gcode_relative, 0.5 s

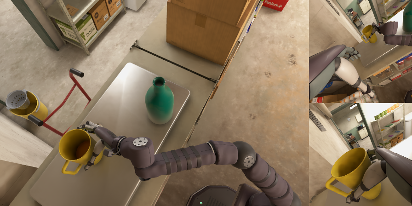R 853 61 1402, 55 70 -46, 79 -62 0, 114, tips 15 -28 135, 21 113 138, 4 114 138, -12 114 134, -28 111 118. L 456 195 1587, 0 0 -100, -100 0 0, 114, tips 15 24 137, 21 -109 141, 4 -109 140, -13 -110 136, -28 -111 118. Camera 522 43 2123, 24 -34 -91, -86 -51 -4

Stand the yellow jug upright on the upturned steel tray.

T1 G91 G1 X0.3 Y0.2 Z-0.6 A0.0 B0.0 C0.0 S106.4
T1 M100 (thumb) -0.1 9.8 4.3
T1 M100 (index) -0.1 -12.1 2.3
T1 M100 (middle) 0.0 -13.0 2.2
T1 M100 (ring) 0.1 -12.3 1.6
T1 M100 (little) 0.6 -18.1 5.1
